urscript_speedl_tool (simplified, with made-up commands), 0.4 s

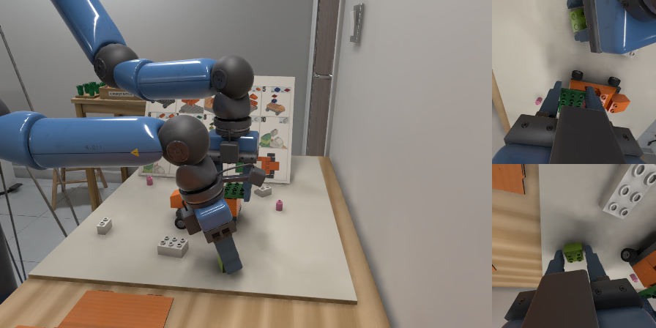R -25 366 508, 28 96 9, -31 0 95, 42. L -22 302 626, 0 100 0, -99 0 12, 47. Base. Camera 396, 1 36 93, 100 -1 0

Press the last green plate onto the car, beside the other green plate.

right: speedl(in_tool([0.000, 0.000, 0.000, 0.00, 0.00, 0.00]), a=5)
right: rq_move(141)
left: speedl(in_tool([0.001, -0.001, 0.012, 0.00, 0.00, 0.00]), a=5)
left: rq_move(154)
set_base([0.000, 0.000, 0.000])
